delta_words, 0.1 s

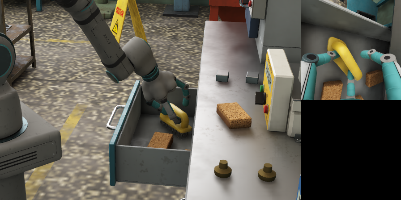R 97 723 1533, 47 83 30, 81 -28 -51, 66, tips 0 -44 179, 36 21 179, -37 21 179. Camera 1444, 1 41 91, 100 -1 0

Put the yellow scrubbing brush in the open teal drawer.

R left 9 up 34 near 6 tipaway 0 open 4t500499500i502501499m498501500
